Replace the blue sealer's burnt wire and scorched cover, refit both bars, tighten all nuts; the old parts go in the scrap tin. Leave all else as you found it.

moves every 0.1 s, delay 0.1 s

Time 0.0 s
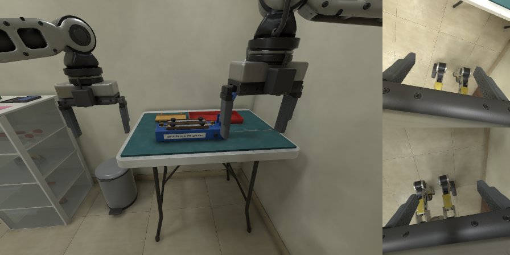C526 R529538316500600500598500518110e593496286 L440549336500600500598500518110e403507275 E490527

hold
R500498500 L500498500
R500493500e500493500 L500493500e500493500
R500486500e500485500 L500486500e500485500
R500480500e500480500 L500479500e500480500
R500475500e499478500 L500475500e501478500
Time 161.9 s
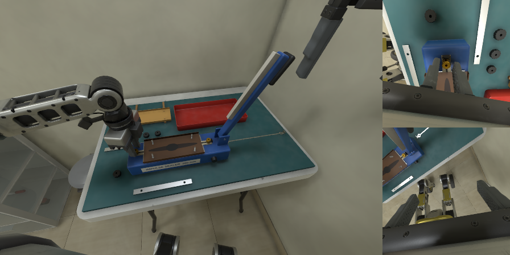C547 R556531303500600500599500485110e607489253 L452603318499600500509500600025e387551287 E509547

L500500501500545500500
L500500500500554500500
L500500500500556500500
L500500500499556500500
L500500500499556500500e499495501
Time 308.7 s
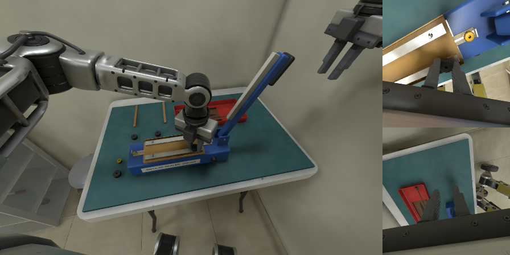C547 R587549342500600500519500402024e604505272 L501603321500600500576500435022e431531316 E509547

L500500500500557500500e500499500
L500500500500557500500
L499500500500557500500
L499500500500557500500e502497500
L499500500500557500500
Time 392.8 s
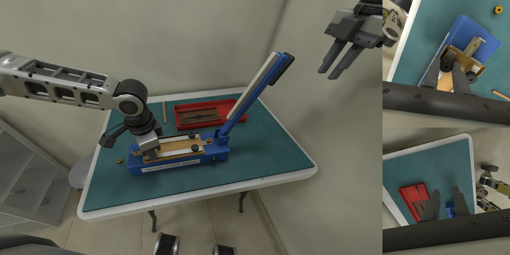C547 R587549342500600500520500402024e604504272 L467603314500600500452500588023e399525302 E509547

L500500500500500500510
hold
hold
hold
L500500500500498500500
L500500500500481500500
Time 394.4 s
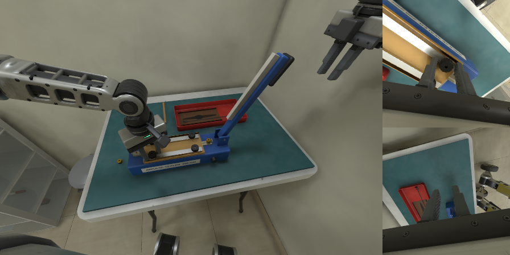C547 R587550342500600500519500402024e604504272 L467603314500600500433500426033e399527302 E509547

L500499500500443500500
L500500500500443500500
L500500500500443500500e501501500
L500501500500443500500
L500500500500443500500
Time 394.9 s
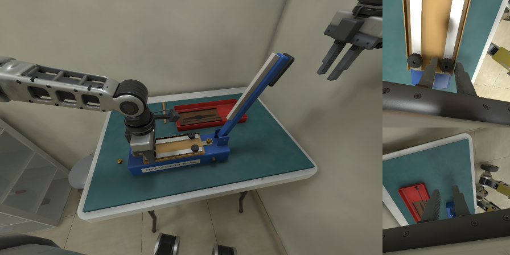C547 R587550342500600500519500402024e604504272 L467603314500600500533500406033e398528302 E509547

L500500500500443500500e500500500
L500500500500443500500
L500500500500443500500
L500500500500443500500e500501500
L500500500500443500500
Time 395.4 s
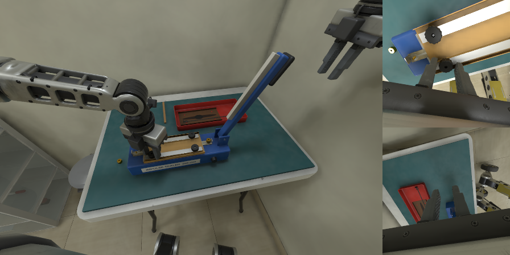C547 R587549342500600500520500402024e604504272 L467603314500600500599500484033e398529301 E509547

L500500500500445500500
L500500500500462499500
L500500500500485499500
L500500500500497500500
hold
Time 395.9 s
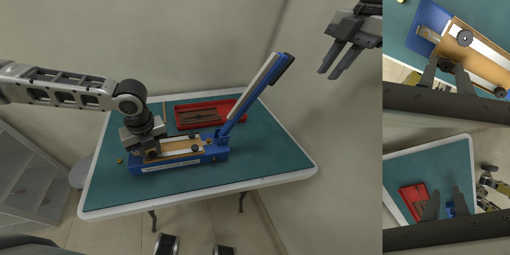C547 R587550342500600500520500402024e604504272 L467603314501600500588500548033e398530301 E509547

hold
L500500500500501500467
hold
hold
hold
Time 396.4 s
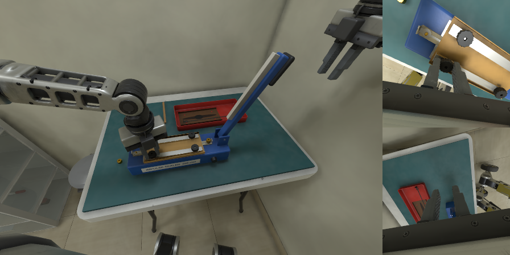C547 R587550342500600500520500402024e604504272 L467603314500600500588500548023e398530301 E509547

L500500499500501500500
L500500499500519500500e502495501
L501500499500542500500
L501500499500554500500
L500500499500557500500
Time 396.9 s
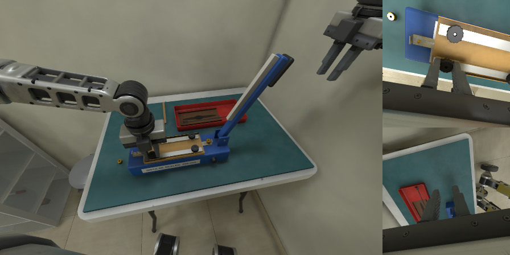C547 R587550342500600500520500402024e604505272 L467604314500600500600500499023e398529301 E509547

L500500499500558500500
L500500499500558500500e503495501
L500500499500557500500
L500500499500557500500
L500500499500557500500
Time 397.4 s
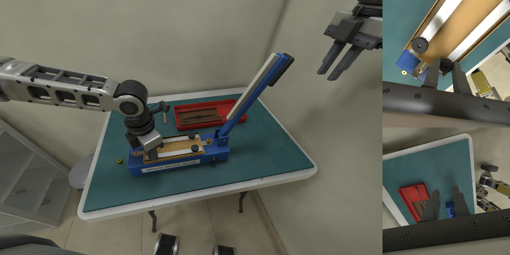C547 R587550342500600500519500402024e604505272 L467603314500600500546500411023e398528301 E509547

L500500500500557500500
L500500500500557500500e503496501
L500500500500557500500
L500500500500557500500
L500500500500557500500
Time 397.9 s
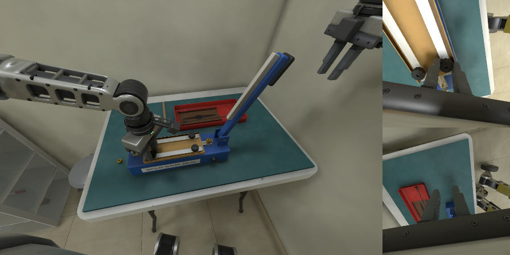C547 R587550342500600500519500402024e604504272 L467603314500600500454500411023e399527302 E509547

L500500500500557500500e500496500
L500500500500557500500
L500500500500557500500
L500500500500557500500e502497501
L500500500500557500500
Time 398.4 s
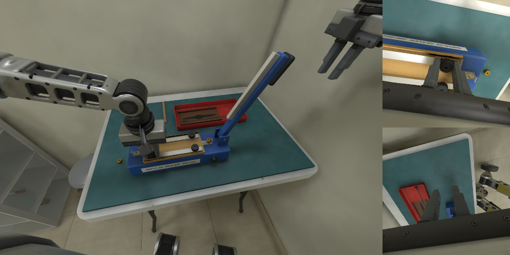C547 R587549342500600500520500402024e604504272 L467603314500600500400500509023e399526302 E509547

L500500500500557500500
L500500500500557500500
L501500500500556500500e502497501
L501500500500538500500
L501500500500515500500
